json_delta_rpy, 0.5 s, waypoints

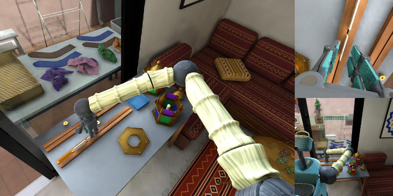R 736 -32 89, 0 -1 -100, 99 14 0, 29. Base. Camera 278 83 948, 42 -48 -77, -63 -76 13

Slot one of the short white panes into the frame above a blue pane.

{"arm": {"position": {"x": -1.1, "y": -0.4, "z": -41.5}, "rotation": {"roll": 0.1, "pitch": -0.1, "yaw": 0.0}}}
